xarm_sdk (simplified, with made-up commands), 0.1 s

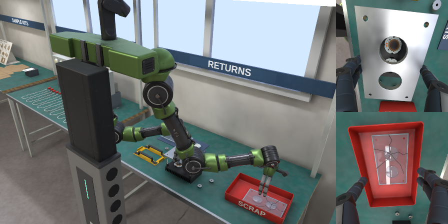R 457 -602 903, -1 0 -100, -99 -10 1, 109, tips 0 -64 146, 12 62 147, -12 62 147. L 393 -128 900, -1 0 -100, 100 1 -1, 121, tips 0 69 146, 12 -69 147, -12 -69 147. Base. Camera -677 -916 1862, 68 58 -45, 65 -76 0
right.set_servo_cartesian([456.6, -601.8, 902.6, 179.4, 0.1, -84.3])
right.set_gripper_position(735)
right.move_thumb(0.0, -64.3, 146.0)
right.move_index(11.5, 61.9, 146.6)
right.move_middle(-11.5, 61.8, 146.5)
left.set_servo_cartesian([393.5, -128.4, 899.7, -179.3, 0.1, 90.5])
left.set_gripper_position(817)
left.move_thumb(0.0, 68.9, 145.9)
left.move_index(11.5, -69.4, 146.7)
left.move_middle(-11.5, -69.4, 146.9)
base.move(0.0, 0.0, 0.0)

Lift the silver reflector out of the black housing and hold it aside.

right.set_servo_cartesian([451.5, -566.0, 924.5, 178.4, 0.2, -61.8])
right.set_gripper_position(604)
right.move_thumb(0.0, -53.3, 145.0)
right.move_index(11.5, 49.9, 146.6)
right.move_middle(-11.5, 49.8, 146.5)
left.set_servo_cartesian([398.8, -118.8, 917.1, -179.3, 0.2, 90.5])
left.set_gripper_position(718)
left.move_thumb(0.0, 45.2, 150.0)
left.move_index(11.5, -48.7, 150.7)
left.move_middle(-11.5, -48.7, 150.9)
